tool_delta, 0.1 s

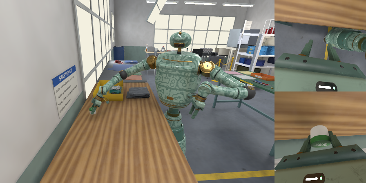R -380 635 1143, -47 86 -21, 38 -1 -92, 55. L 397 519 913, -27 96 2, 5 -1 100, 50. Base. Camera 1518, 1 36 93, 100 -2 0

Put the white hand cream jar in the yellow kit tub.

R501481486501500503490 L500500500 B500500500
